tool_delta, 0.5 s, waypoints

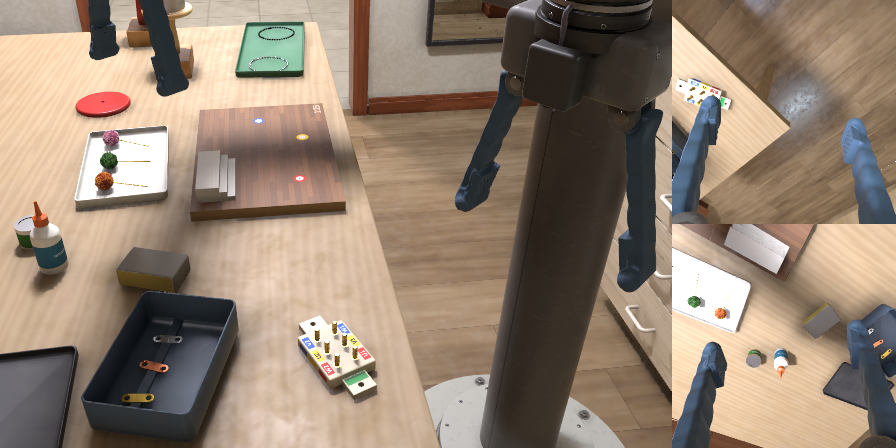R -217 286 714, 0 100 0, 70 0 -71, 124. L 158 301 426, 0 100 0, 70 0 -71, 124. Camera 1327, 0 57 82, 100 0 0

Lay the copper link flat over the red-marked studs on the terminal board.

R476533517499496492460 L500506500
